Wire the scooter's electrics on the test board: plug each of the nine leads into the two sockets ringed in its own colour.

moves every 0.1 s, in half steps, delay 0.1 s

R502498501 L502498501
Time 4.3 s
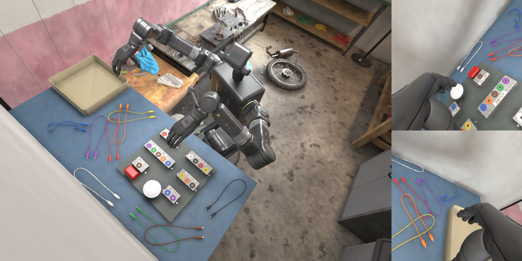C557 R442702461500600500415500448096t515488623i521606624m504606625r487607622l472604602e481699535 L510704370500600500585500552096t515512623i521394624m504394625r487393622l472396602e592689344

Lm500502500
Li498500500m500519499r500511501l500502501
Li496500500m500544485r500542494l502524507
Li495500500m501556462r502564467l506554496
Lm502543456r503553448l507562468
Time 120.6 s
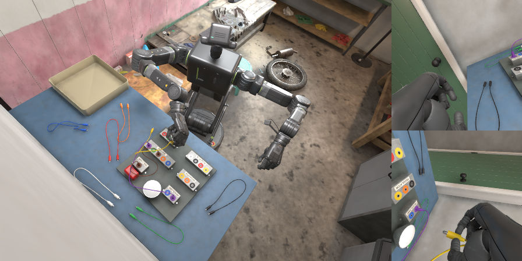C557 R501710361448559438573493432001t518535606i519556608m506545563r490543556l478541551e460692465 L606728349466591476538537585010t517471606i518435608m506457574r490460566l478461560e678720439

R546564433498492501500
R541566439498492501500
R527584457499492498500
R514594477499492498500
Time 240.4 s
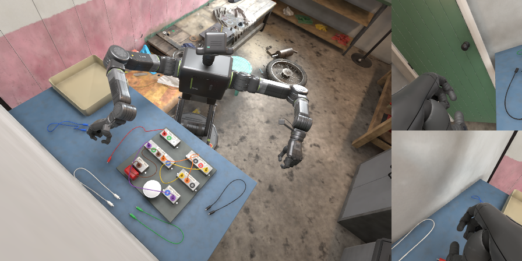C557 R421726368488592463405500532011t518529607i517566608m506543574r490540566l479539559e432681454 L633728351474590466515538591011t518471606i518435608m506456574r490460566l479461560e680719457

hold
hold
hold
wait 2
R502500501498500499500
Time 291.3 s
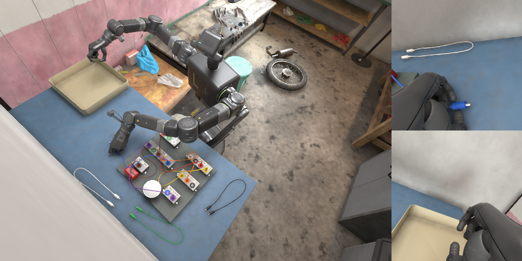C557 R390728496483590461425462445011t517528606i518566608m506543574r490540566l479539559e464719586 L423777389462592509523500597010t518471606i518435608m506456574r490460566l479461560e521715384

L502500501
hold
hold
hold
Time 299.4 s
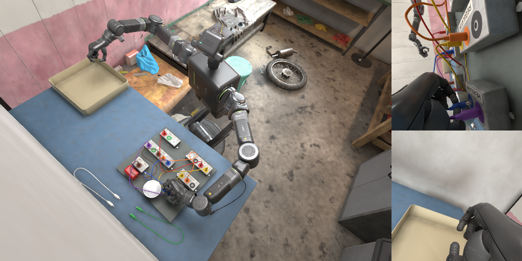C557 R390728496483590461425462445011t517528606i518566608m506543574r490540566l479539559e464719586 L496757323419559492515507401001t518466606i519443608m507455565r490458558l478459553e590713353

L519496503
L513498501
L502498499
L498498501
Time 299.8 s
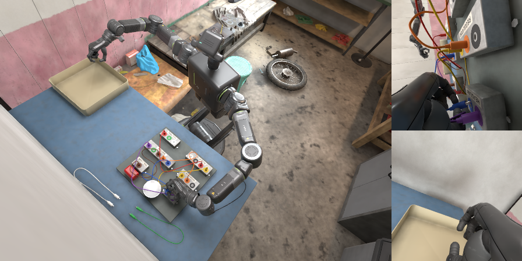C557 R391728496483590461425462445011t517528606i518566608m506543574r490540566l479539559e464719586 L498757324419559492515507401001t517466606i519443608m507455565r490458558l478459553e593713354

hold
hold
hold
L500484500
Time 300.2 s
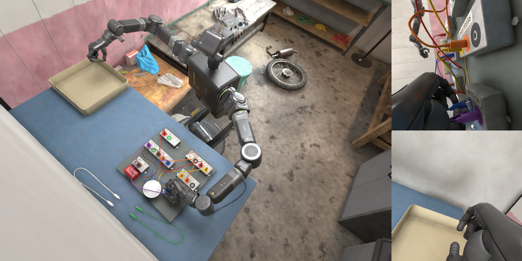C557 R390728496483590461425462445011t517528606i518566608m506543574r490540566l479539559e464719586 L498757323419559492515507401001t517466606i519443608m507455565r490458558l478459553e592713354

L500472500
L498468501
L496474501
L496482501e497490503
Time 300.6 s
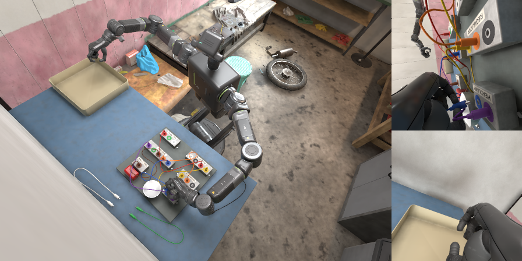C557 R391728496483590461425462445011t517528606i518566608m506543574r490540566l479539559e464719586 L498752323419559492515507401001t518466606i519443608m507455565r490458558l478459553e592712354

Le496492501
hold
hold
L489510499
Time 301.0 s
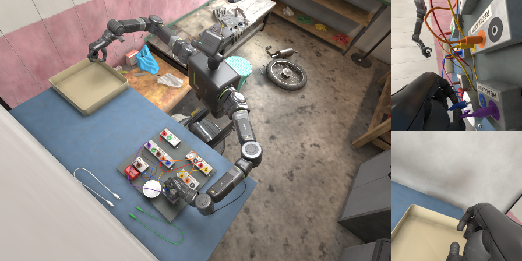C557 R390728496483591461425462445011t517528606i518566608m506543574r490540566l479539559e464719586 L497751323419559492515507401001t518466606i519443608m507455565r490458558l478459553e592710354

L479522498
L482526497
L496520499
L502514501
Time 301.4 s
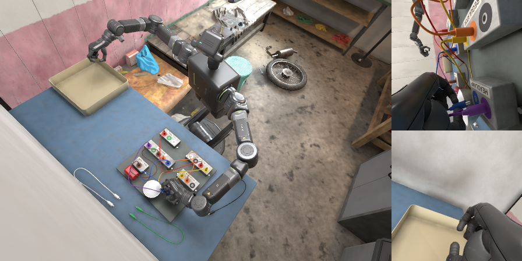C557 R390728496483591461425462445011t517528606i518566608m506543574r490540566l479539559e464719586 L494755323419559492515507401001t518466606i519443608m507455565r490458558l478459553e588712353

L502510501
L502506501
L501504502
L504504501
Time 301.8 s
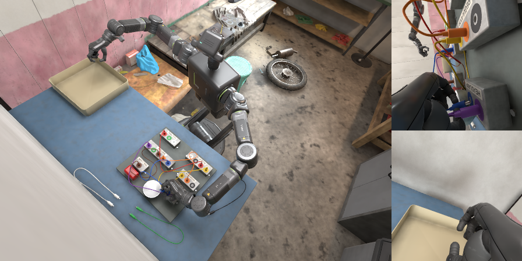C557 R391728496483590461425462445011t517528606i518566608m506543574r490540566l479539559e464719586 L494757323419558492515507401001t517466606i519443608m507455565r490458558l478459553e587713353

L506504500t501495498i501505497
L511502501i501506497m500500499r500500499l500500499
L513500501t502494498i501507497r500499498
L516500500t502493497i501507496m500500498
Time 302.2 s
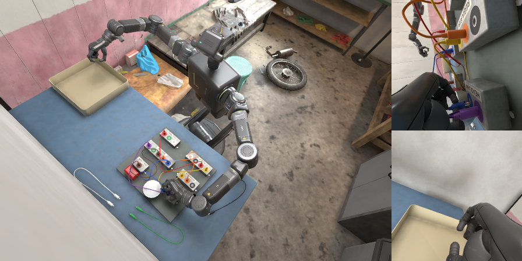C557 R390728496483590461425462445011t517528606i518566608m506543574r490540566l479539559e464719586 L494758323419558492515507401001t516465606i519443608m507455564r490458558l478459552e588713353

L519500501t502492497i501508496l500500499
L519498501
L519498501
Lt502491496
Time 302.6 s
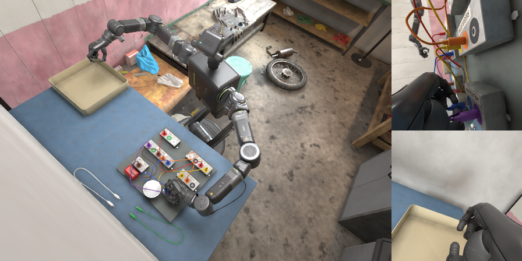C557 R390728496483591461425462445011t517528606i518566608m506543574r490540566l479539559e464719586 L497757323419558492515507401001t516465606i519444608m507455563r490457556l478459551e591713353

L504502501
hold
hold
hold
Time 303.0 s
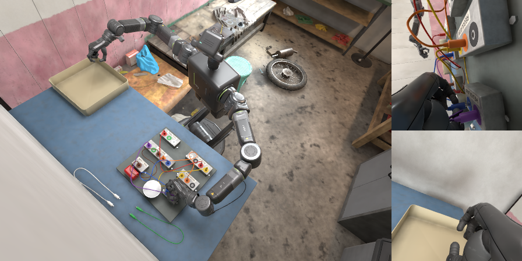C557 R390728496483590461425462445011t517528606i518566608m506543574r490540566l479539559e464719586 L498757323419558492515507401001t516465607i518444608m507455563r490457556l478459551e592713354

hold
hold
hold
hold
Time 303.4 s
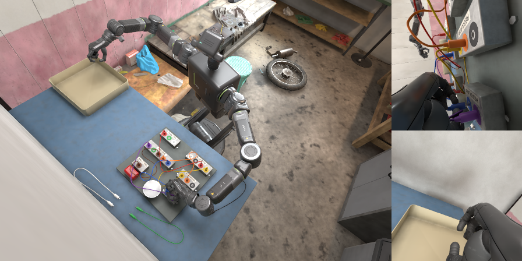C557 R390728496483590461425462445011t517528606i518566608m506543574r490540566l479539559e464719586 L498757323419558492515507401001t516465607i518444608m507455563r490457556l478459551e592713354

hold
hold
hold
hold
L502502499t503485491i503514491m500500501r500500501l501500501
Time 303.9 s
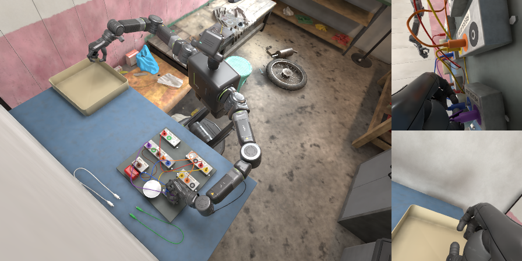C557 R390728496483590461425462445011t517528606i518566608m506543574r490540566l479539559e464719586 L498757323419559492515507401001t516465607i518444608m507455563r490457556l478459551e592713354

Lt505476484i505522484
L502508501t506473480i506525480
L504512501t506473480i506525479r500500499l500500499
L507518502t506472480m500500499
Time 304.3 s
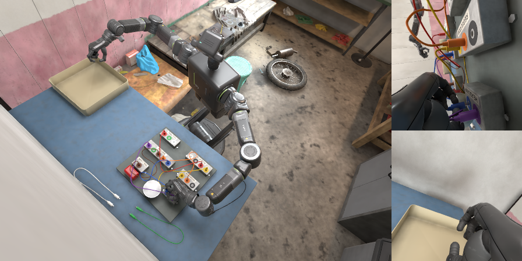C557 R390728496483590461425462445011t517528606i518566608m506543574r490540566l479539559e464719586 L498758323419558492515507401000t516465606i519444608m507455564r490457557l478459552e592713353

L509524502
L506524500i507526479
L506526500
L506532500
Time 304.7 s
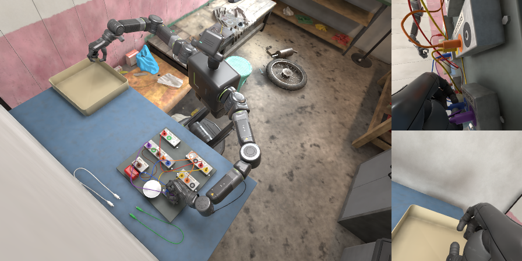C557 R391728496483590461425462445011t517528606i518566608m506543574r490540566l479539559e464719586 L498760323419558492515507401000t513464606i518444608m507455563r490457556l478459551e592714353

L504532501
L504532501
L504528501
L504520501
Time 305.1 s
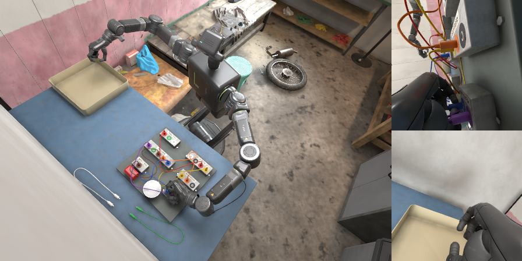C557 R391728496483590461425462445011t517528606i518566608m506543574r490540566l479539559e464719586 L498760323418557492515507401000t512463605i518443608m507455563r490457556l478459551e591715353

L504510501
L504502501
L504494501
L504494501e502492501
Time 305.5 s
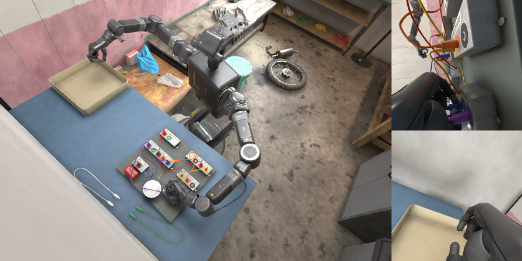C557 R390729496483591461425462445011t517528606i518566608m506543574r490540566l479539559e464719586 L498760323419559492515507401000t512463606i518444609m507455563r490457556l478459551e592715353

Le501490502
hold
hold
L504500501
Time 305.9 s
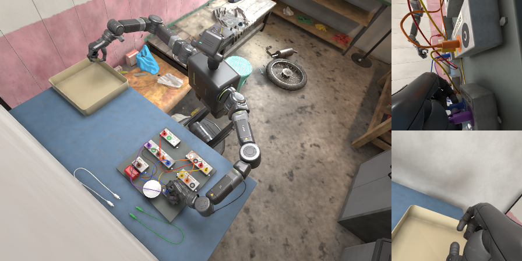C557 R390728496483590461425462445011t517528606i518566608m506543574r490540566l479539559e464719586 L498760323419559492515507401000t513463606i518444609m507455563r490457556l478459551e592713354

L502504501
L504508501
L504510501
L504506501
L504502501
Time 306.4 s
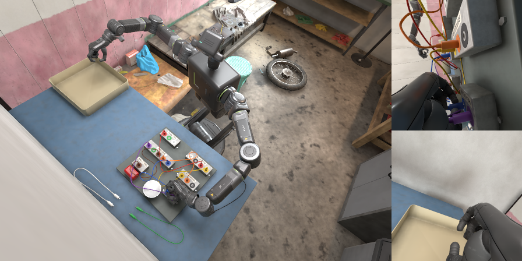C557 R391728496483590461425462445011t517528606i518566608m506543574r490540566l479539559e464719586 L498760323419558492515507401000t513463606i518444609m507455563r490457556l478459551e591714353

hold
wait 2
L504508501
L504516501
L504522501
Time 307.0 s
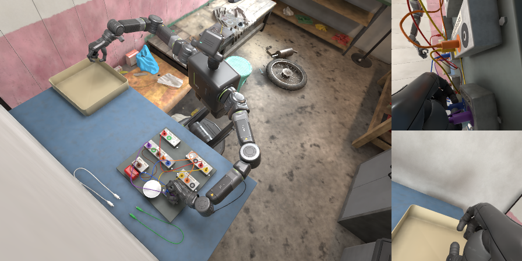C557 R390728496483590461425462445011t517528606i518566608m506543574r490540566l479539559e464719586 L498760323419558492515507401000t513463606i518444609m507455563r490457556l478459551e591714353

L504528501
L504530501
L502532501
L502532501
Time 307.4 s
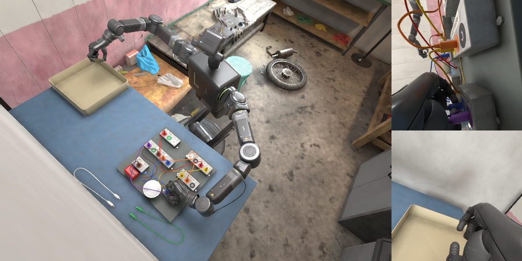C557 R391728496483590461425462445011t517528606i518566608m506543574r490540566l479539559e464719586 L498760323418557492515507401000t512463605i518443609m507455563r490457556l478459551e591714353

hold
L504522501
L504512501
L504504501
